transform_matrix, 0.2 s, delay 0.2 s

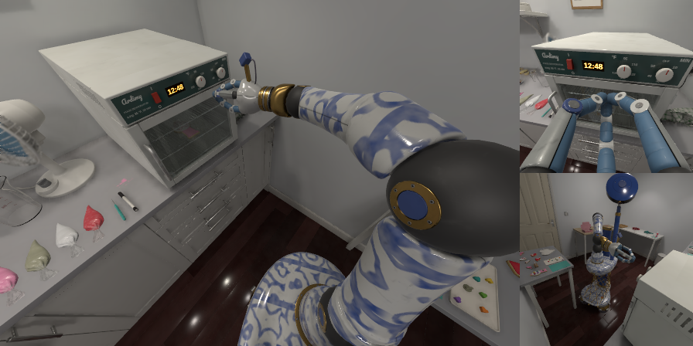R 471 419 416, 22 96 -16, 83 -27 -49, 0, tips 0 -6 147, 5 6 147, -8 5 147. Base. Head 15 50. Camera 15 170 667, 61 17 -77, 26 -97 0
matrix: 0.514 0.830 0.219 0.471 0.022 -0.268 0.963 0.419 0.858 -0.490 -0.156 0.416; gripper: 0.000; thumb: 0.000 -0.006 0.147; index: 0.005 0.006 0.147; middle: -0.008 0.005 0.147
base: 0.000 0.000 0.000
head: 0.264 0.881

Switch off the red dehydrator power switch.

matrix: 0.482 0.835 0.267 0.422 -0.104 -0.249 0.963 0.491 0.870 -0.492 -0.033 0.409; thumb: 0.000 -0.002 0.145; index: 0.001 0.003 0.145; middle: -0.003 0.002 0.144
base: 0.000 0.000 0.001
